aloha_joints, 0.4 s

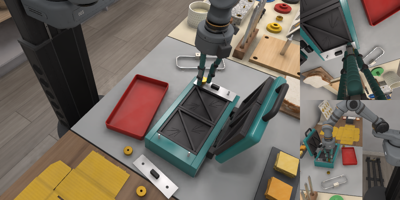R joints 14 -30 46 98 -10 41 73, 593 67 89, 0 0 -100, -93 -37 0, 25. Torso joints 803. Base. Camera 748 -508 647, -35 54 -77, 84 55 1
[0.248, -0.516, 0.807, 1.713, -0.180, 0.723, 1.269, 0.20, 0.803, 0.000, 0.000, 0.000]

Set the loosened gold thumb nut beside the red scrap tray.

[0.305, -0.597, 0.819, 1.683, -0.192, 0.747, 0.364, 0.12, 0.803, 0.000, 0.000, 0.000]
